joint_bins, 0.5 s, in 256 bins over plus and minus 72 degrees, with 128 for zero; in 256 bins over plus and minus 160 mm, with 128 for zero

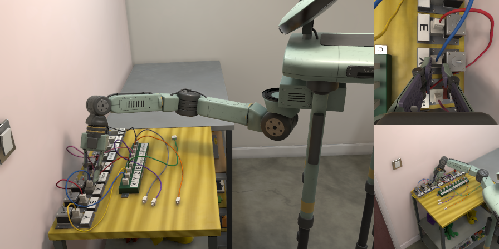R joints 12 93 -78 66 101 -82 -55, 823 328 58, 2 42 -91, 94 30 16, 19. Torso joints 607. Base. Camera 126 1280 754, 30 -86 -42, -95 -31 -5

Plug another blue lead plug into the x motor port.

128 131 128 128 130 127 128 72 129 128 128 128
